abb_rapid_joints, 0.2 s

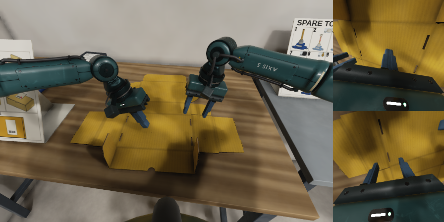R joints 87 31 -86 86 -86 83 -121, 515 -96 53, 0 20 -98, 8 98 20, 56. L joints 93 37 -100 96 109 -62 37, 473 70 38, -4 -42 -91, 27 87 -41, 0. Torso joints 262. Base. Head 0 42. Camera 113 0 417, 74 0 -67, 0 -100 0
T_ROB_R: MoveAbsJ [87.5,31.1,-86.4,86.2,-85.9,82.6,-120.9], vmax, fine, tool0;
T_ROB_R: g_MoveTo 55.7;
T_ROB_L: MoveAbsJ [93.4,36.9,-100.1,95.7,108.6,-62.4,37.2], vmax, fine, tool0;
T_ROB_L: g_MoveTo 0.0;
Set_torso [262.3];
Set_base [0.0,0.0,0.0];
Set_head [0.0,42.0];

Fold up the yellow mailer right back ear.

T_ROB_R: MoveAbsJ [87.7,29.8,-87.7,77.0,-86.7,85.1,-128.6], vmax, fine, tool0;
T_ROB_L: MoveAbsJ [92.3,36.0,-99.2,90.6,109.7,-64.0,33.1], vmax, fine, tool0;
T_ROB_L: g_MoveTo 0.2;
